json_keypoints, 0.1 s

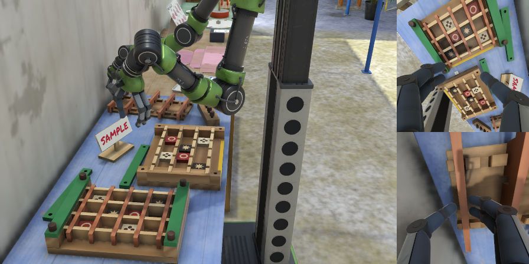R 612 -473 56, 0 1 -100, -96 28 0, 19, tips 0 -19 145, 12 18 147, -12 18 147. L 440 389 351, 3 2 -100, 76 -64 1, 59, tips 0 39 146, 12 -38 147, -12 -38 147. Base. Camera 287 1548 914, -3 -88 -47, -100 3 1
{"right": {"points": [611.7, -473.6, 175.8, 630.5, -478.5, 55.7, 592.6, -467.4, 55.8], "thumb": [0.0, -19.0, 144.9], "index": [11.5, 17.5, 146.5], "middle": [-11.5, 17.7, 147.0]}, "left": {"points": [436.0, 387.3, 470.8, 469.9, 363.8, 351.3, 409.2, 415.1, 350.5], "thumb": [0.0, 38.8, 145.7], "index": [11.5, -37.7, 146.7], "middle": [-11.5, -37.7, 146.7]}, "base": [0.0, 0.0, 0.000]}

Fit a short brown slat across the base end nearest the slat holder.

{"right": {"points": [612.0, -471.4, 175.8, 630.8, -476.2, 55.7, 592.8, -465.2, 55.9], "thumb": [0.0, -18.4, 144.9], "index": [11.5, 17.6, 146.5], "middle": [-11.5, 16.9, 147.1]}, "left": {"points": [436.1, 387.3, 470.8, 470.0, 363.8, 351.2, 409.1, 415.2, 350.4], "thumb": [0.0, 38.7, 145.8], "index": [11.5, -38.5, 146.7], "middle": [-11.5, -38.6, 146.7]}, "base": [0.1, 0.0, 0.000]}
